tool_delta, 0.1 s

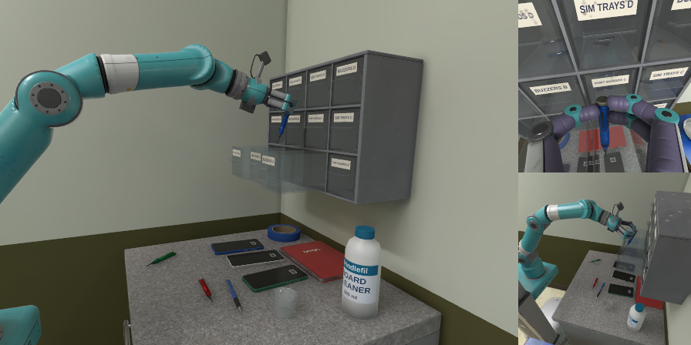R 73 -43 716, 88 32 34, 35 3 -94, 6, tips 0 -12 108, 10 9 109, -10 9 109. Camera 372, 0 15 99, 100 -2 0

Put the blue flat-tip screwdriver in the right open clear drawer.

R468500511499502500494t500509495i500492494m500493496
